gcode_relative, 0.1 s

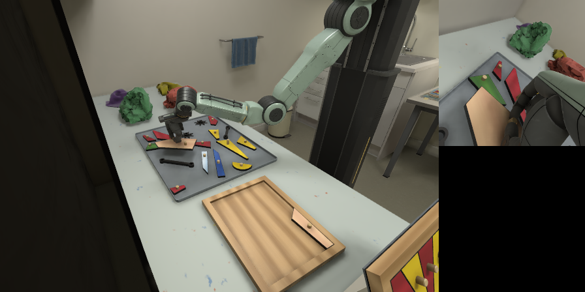R 660 -306 58, 0 -3 -100, 0 -100 3, 0, tips 22 42 128, 25 67 130, 8 53 76, -13 51 68. Base. Camera 940 547 566, -44 -73 -53, -85 52 -2

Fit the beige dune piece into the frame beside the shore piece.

G91 G1 X-1.9 Y7.3 Z0.8 A0.0 B0.0 C2.0 S0.1
